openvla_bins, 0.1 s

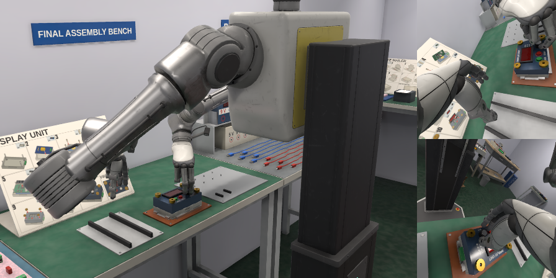R -67 157 1372, 0 97 24, 6 24 -97, 24, tips 15 30 134, 26 71 136, 7 71 136, -11 44 69. L -274 148 1298, 0 96 28, -3 28 -96, 84, tips 11 -1 133, 26 -101 135, 7 -101 135, -11 -43 71. Base. Camera 1418, 0 -96 -28

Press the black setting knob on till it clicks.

128 125 127 128 128 128 60 128 128 128 128 128 128 128 128 128 128 128 128 128 128 128 128 128 128 206 128 128 128 128 128 128 128 128 128 128 128 128 128 128 128
